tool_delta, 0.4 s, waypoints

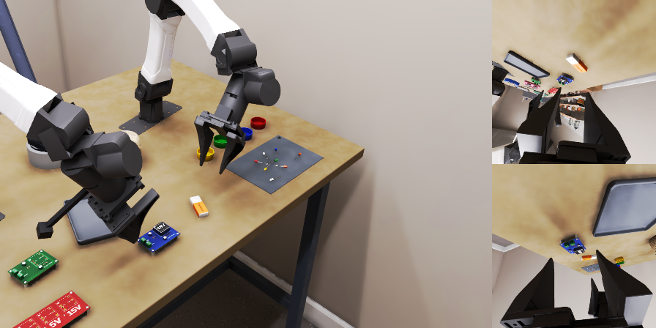R -182 676 748, 43 82 38, -61 -4 79, 75. L -24 657 938, -35 71 -61, 92 12 -38, 44. Camera 1600, 4 57 82, 100 -7 0

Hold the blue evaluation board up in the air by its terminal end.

R504489527491489478500 L484495534514488527500
